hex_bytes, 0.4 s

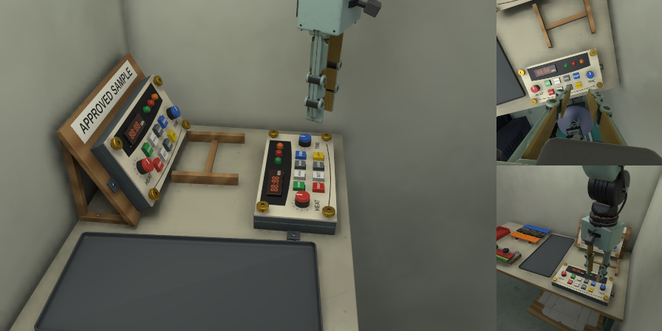R 148 443 887, -1 100 1, 49 0 87, 46. Base. Camera 604, 0 56 83, 100 0 0

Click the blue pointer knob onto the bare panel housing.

7D47D27D6800800800BCC800800800
